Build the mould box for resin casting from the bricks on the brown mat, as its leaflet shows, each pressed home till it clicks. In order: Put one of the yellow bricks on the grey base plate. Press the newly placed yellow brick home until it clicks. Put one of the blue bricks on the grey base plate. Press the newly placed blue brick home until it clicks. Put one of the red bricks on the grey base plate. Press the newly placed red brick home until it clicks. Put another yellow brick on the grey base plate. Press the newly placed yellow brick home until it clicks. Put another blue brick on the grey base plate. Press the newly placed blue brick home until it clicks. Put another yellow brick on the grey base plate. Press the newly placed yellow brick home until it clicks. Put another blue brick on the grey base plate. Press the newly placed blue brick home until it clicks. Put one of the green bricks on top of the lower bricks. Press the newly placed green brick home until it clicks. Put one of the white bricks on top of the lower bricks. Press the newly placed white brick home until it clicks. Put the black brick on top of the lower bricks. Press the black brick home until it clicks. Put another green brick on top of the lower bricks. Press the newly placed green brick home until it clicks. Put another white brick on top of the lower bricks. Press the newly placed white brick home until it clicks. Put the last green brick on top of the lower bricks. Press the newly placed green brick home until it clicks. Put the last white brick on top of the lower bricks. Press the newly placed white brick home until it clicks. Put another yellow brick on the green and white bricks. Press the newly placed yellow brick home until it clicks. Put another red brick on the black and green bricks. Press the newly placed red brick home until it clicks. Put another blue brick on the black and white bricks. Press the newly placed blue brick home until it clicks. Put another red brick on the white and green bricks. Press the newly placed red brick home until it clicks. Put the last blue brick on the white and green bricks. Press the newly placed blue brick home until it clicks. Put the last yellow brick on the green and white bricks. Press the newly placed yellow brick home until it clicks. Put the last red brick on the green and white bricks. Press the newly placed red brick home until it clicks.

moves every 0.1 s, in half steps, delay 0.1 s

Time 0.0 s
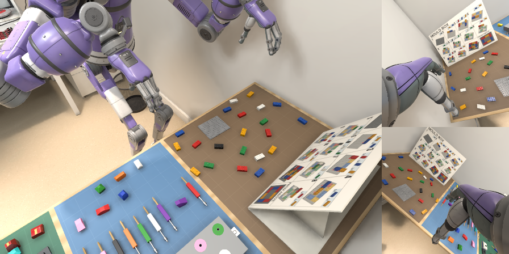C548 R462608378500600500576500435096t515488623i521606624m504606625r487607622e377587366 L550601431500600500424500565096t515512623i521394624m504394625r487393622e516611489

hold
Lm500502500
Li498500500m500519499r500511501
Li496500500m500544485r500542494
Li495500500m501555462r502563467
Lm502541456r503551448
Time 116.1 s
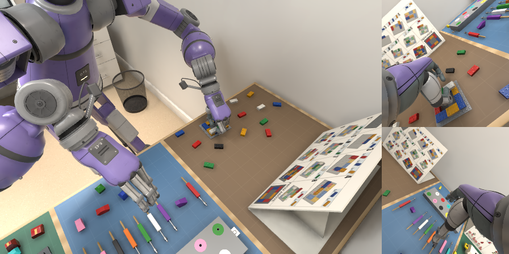C548 R464608308500600500586500449096t515488623i521606624m504606625r487607622e383587282 L515658387500600500458500591007t517470606i518438608m506456573r490460565e490603482

L500500500500596500500i500501500
L501498498500596500500t500498499i500503499m500500499r500500499
L499498496500598500500t500498500i500501500m500500501r500500501
L497498497499604502500t500498499i500502499m500501500r500501500
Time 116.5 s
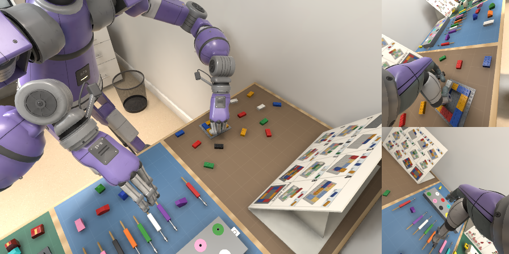C548 R464608308500600500586500449096t515488623i521606624m504606625r487607622e383587282 L515658387501600501524499597005t517468606i518440607m506456573r490460565e498597477

L497500497499608502500t500499501i500500501m500500501r500500501
L497500497500608500500t500499500i500502500
L497500497500584500500t501497499i501504499m500499498r500499498
L498498499500542500500t500499500i500501500m500500501r499500500
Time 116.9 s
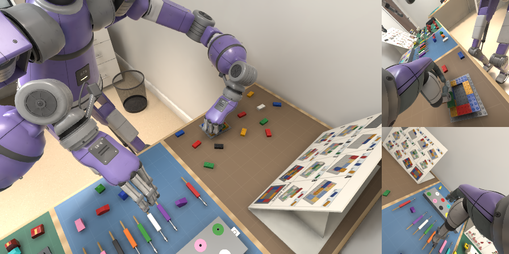C548 R464608308500600500586500449096t515488623i521606624m504606625r487607622e383587282 L514657386500600499581500558002t517466606i518441607m506457573r490460566e504600462

Li500499500m500500501r500500501
L500500502502500500500t500501501
hold
hold
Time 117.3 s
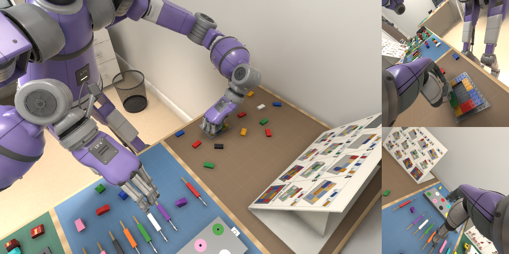C548 R464608308500600500586500449096t515488623i521606624m504606625r487607622e383587282 L514657387500600500584500554002t517466606i518440608m506457574r490460566e504600461

L500504500
L500512500e502498500
L500522500
L499530502
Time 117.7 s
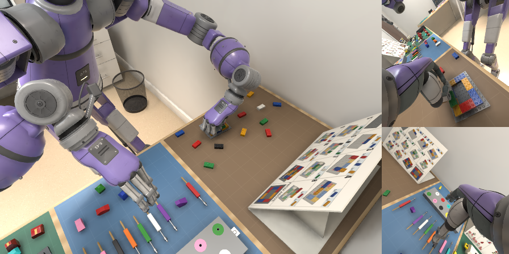C548 R464608308500600500586500449096t515488623i521606624m504606625r487607622e383587282 L514659386500600500584500554003t518466606i518440607m506457574r490460567e504600461

L497532503
L497536503i499499502
Lt500502503
hold
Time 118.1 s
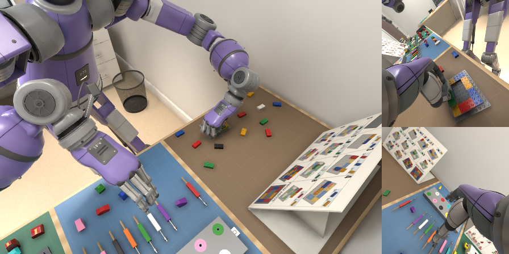C548 R464608308500600500586500449096t515488623i521606624m504606625r487607622e383587282 L514660386500600499584500554000t518464603i519442604m506457574r490460567e504601460

Lt500500502i499498503m500500499r500500499
Lt501498501i500500502m500500497r500500497
Lt501497501i500501502
Lm500500497r500500497
L499524506m500500497r500500497
L499516504m500500497r500500497
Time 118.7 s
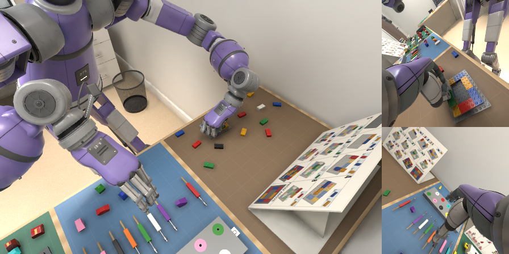C548 R464608308500600500586500449096t515488623i521606624m504606625r487607622e383587282 L514661386500600499584500554000t518463602i519442603m506456571r490459563e504601460

L499508502m500500497r500500497
L499502502m500500497r500500497
L499500502m500500497
Lt500501501m500500497r500499498
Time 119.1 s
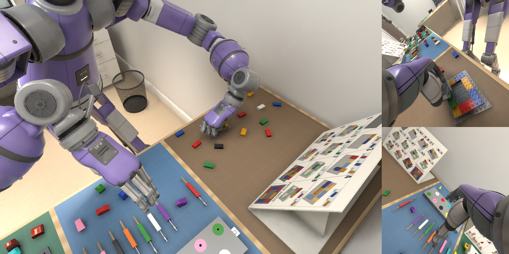C548 R464608308500600500586500449096t515488623i521606624m504606625r487607622e383587282 L514660386500600500584500554000t518461604i519443604m506456567r490459560e504601460

Lt499502501i499499502m500499498
Lt499505502i499496503m500500506r500501506
Li499495504m500500506r500501506
L500496500t500510503i498489504r500501506
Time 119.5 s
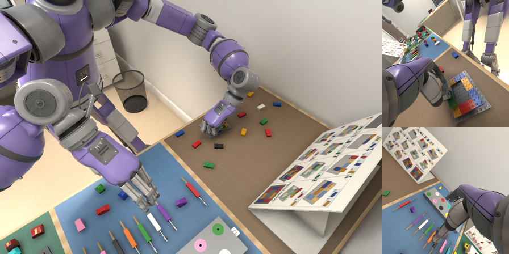C548 R464608308500600500586500449096t515488623i521606624m504606625r487607622e383587282 L513660386500600500584500554000t518463605i519443606m507456568r490460561e504601461

L500482500t499516502i497482503m500500502r500500503
L500472498500488500500t499518500i497476500m500500502r500500502
L503468495500472500500t498511501i498487499m500500503
L502478491500450500500t499505500i500497499
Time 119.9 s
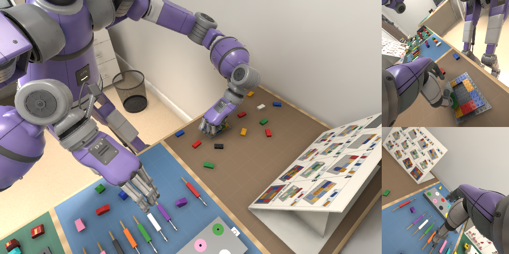C548 R464608308500600500586500449096t515488623i521606624m504606625r487607622e383587282 L514656386500600500581500559027t517481607i516422608m507456572r490460566e504599463

L503490487500432500500
L503498485500420500500t500500499i500503499
L504500485498418500500e482490545
L504500485498418500500i500501500
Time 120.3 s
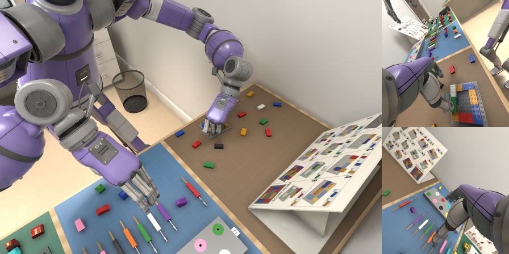C548 R464608308500600500586500449096t515488623i521606624m504606625r487607622e383587282 L514654383500600501543499590029t516483607i516422607m507456574r490460566e501598472

L504500485498418500500
L504500485500418500500
L503500485500418500500
L502502483500418500500
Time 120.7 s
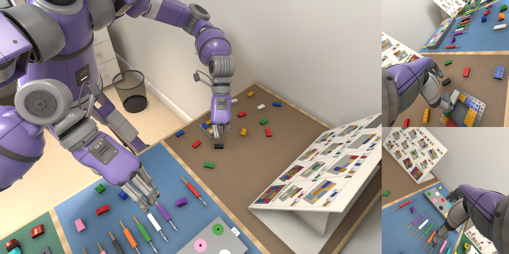C548 R464608308500600500586500449096t515488623i521606624m504606625r487607622e383587282 L515654380500600501494500600028t516483607i516423608m507456574r490460566e498598476

L504500483498418500500
L506500484500416500500
L506502484500416500500
L506502484501416498500
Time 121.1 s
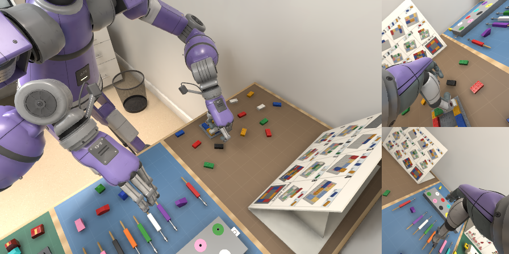C548 R464608308500600500586500449096t515488623i521606624m504606625r487607622e383587282 L516654377499600500434500575028t516483607i516423608m507456574r490460566e492611469

L504504485502416500500
L503512485502422500500
L501524487502432500500
L502534491502450500500
